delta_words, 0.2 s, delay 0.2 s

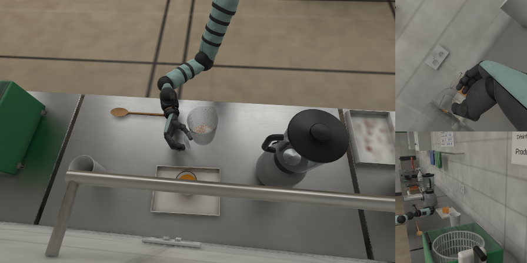R -78 782 312, 76 0 -65, -65 0 -76, 28, tips 15 25 124, 22 68 125, 5 68 125, -13 69 122, -33 69 109. Base. Camera 880, -4 91 41, 100 4 0

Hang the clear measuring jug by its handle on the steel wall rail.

R left 52 up 4 away 56 tipnear 2 cw 8 open 29t500484501i502517501m500516500r499516500l497514500 B500500500
